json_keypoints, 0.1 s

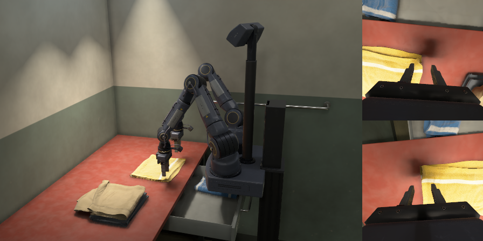R 419 -204 904, 1 0 -100, 0 100 0, 44. L 400 88 890, 0 -4 -100, 0 100 -4, 44. Base. Camera -194 1737 1768, 27 -91 -32, -96 -28 -2
{"right": {"points": [418.2, -204.0, 1024.5, 419.0, -236.1, 904.5, 418.8, -172.0, 904.5]}, "left": {"points": [399.7, 92.8, 1010.1, 399.5, 120.3, 889.0, 399.7, 56.3, 891.4]}, "base": [0.0, 0.0, 0.000]}

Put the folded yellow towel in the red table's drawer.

{"right": {"points": [453.8, -189.7, 1043.4, 456.4, -224.8, 923.8, 456.2, -156.7, 923.2]}, "left": {"points": [400.6, 96.3, 1023.9, 400.4, 122.0, 901.9, 400.5, 54.1, 906.6]}}
